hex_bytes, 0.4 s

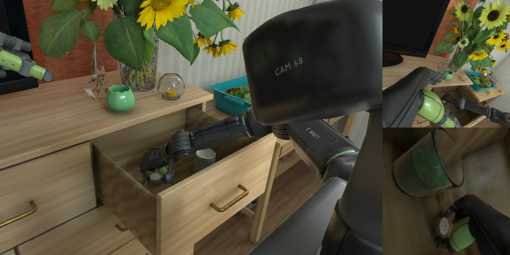R -86 617 807, 8 91 40, -98 0 21, 29, tips 15 15 124, 15 75 125, 6 44 74, -10 40 66, -21 39 60. L -209 118 394, 72 42 55, 60 3 -80, 96, tips 15 12 123, 21 -106 124, 4 -106 125, -13 -107 122, -28 -104 102. Camera 1494, 3 46 89, 100 -6 0

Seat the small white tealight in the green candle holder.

7FD804839800800800CC680083D8008027BF801800800800800800800800800800800800800800800800000800800800800800800800800800800800800800800800
